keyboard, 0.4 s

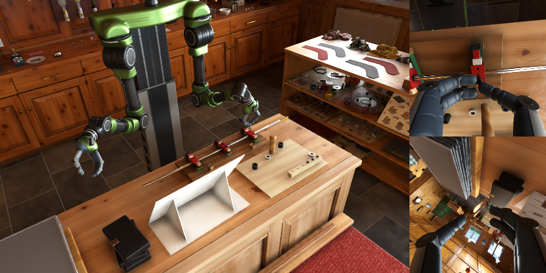R -508 821 947, 16 55 -82, 61 60 52, 41, tips 0 -30 145, 12 29 147, -12 29 147. L 196 988 1481, 0 100 -1, 91 0 41, 1, tips 0 9 129, 12 -10 131, -12 -7 130. Base. Camera 1967, -3 58 81, 100 6 0

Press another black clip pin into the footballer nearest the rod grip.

L> f1 x1
